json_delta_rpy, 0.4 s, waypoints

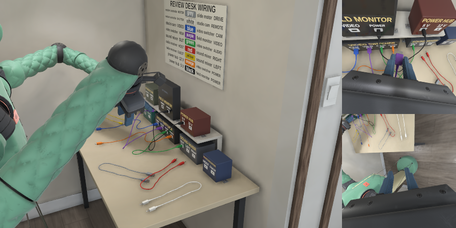R 436 -566 545, 8 52 -85, 16 -85 -50, 30. L 806 182 234, 65 -20 -74, -30 -96 0, 20. Base. Camera 199 -1352 890, 40 83 -39, 90 -44 -1

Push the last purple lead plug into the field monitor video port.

{"right": {"position": {"x": 0.4, "y": 0.2, "z": 0.8}}, "left": {"position": {"x": 51.6, "y": 102.7, "z": -5.7}, "rotation": {"roll": -0.5, "pitch": -2.1, "yaw": 14.3}, "grip": 0.09}}
